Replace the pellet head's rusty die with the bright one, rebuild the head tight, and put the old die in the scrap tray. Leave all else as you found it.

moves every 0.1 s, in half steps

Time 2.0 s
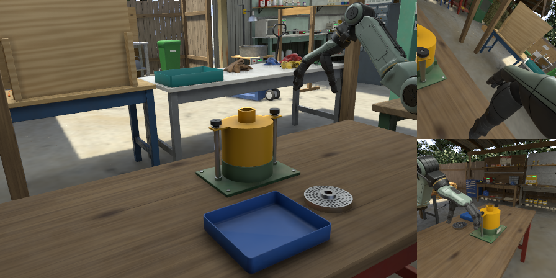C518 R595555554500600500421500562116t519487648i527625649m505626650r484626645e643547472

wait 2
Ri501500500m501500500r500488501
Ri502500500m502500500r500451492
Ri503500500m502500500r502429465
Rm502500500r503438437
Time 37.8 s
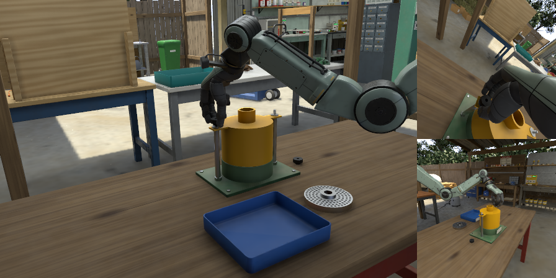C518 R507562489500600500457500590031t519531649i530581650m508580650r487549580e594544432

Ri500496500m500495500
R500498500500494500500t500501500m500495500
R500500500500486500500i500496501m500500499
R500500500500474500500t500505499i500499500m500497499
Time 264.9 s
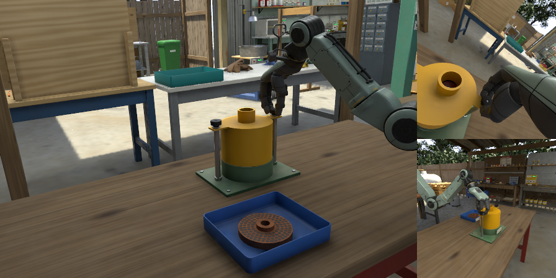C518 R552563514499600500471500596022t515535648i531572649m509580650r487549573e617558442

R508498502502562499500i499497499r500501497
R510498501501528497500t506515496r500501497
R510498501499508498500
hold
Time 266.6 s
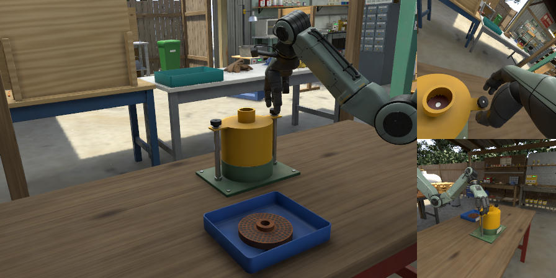C518 R553559515500600500500500600062t519517648i531598649m508597650r487548578e612555442

R509468504r500500502
R520472512
R534476520
R550476527
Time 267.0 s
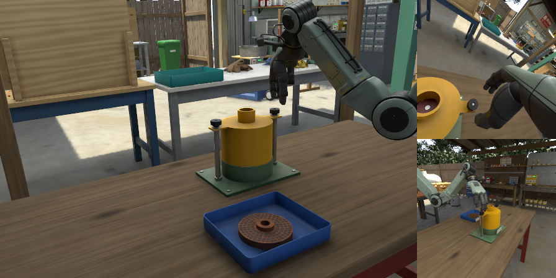C518 R557554517500600500499500600067t519513648i530599650m508599650r487549579e612553445

R553480530
R548484528
R537488521
R523492512
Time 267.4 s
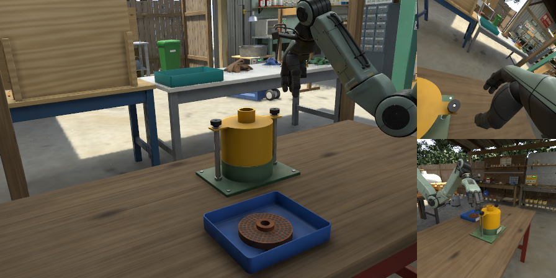C518 R568550523500600500499500600067t519513648i530599650m508599650r487549579e616553449

R510496506
hold
hold
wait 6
R501500502
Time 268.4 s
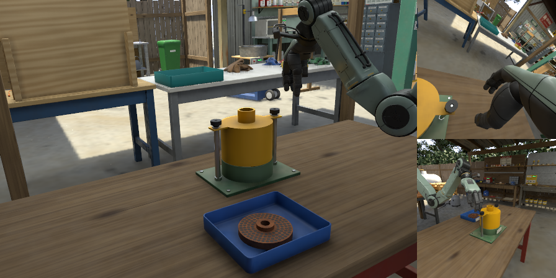C518 R569550524500600500499500600067t519513648i530599650m508599650r487549579e616553450

R501502502
hold
hold
hold
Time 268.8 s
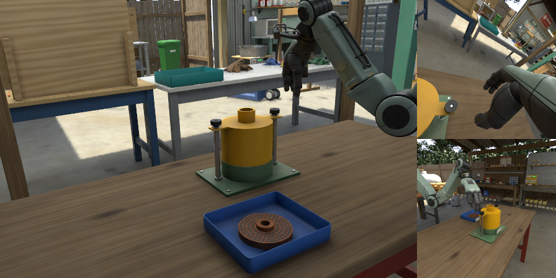C518 R569550524500600500499500600067t519513648i530599650m508599650r487549579e617553450

hold
hold
hold
hold
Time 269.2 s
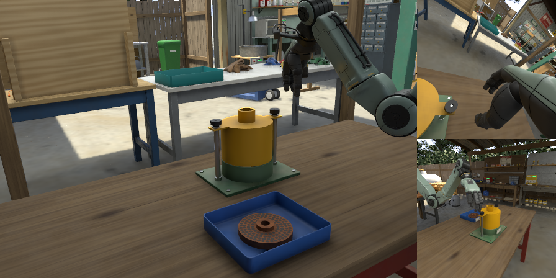C518 R569550524500600500499500600067t519513648i530599650m508599650r487549579e617553450

hold
hold
hold
hold
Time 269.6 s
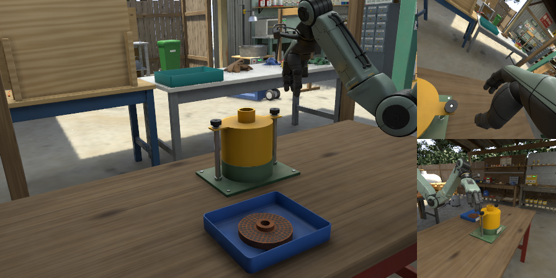C518 R569550524500600500499500600067t519513648i530599650m508599650r487549579e617553450

done
